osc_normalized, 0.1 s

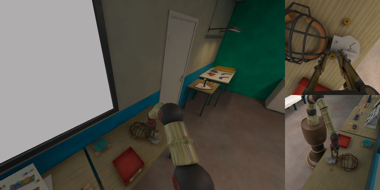R 648 -62 913, 0 0 -100, -46 -89 0, 37. Base. Camera 67 169 1770, 83 -21 -51, -24 -97 0

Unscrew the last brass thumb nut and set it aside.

[-0.002, 0.002, 0.010, 0.000, 0.001, -0.311, 0.44, 0.000, 0.000, 0.000]
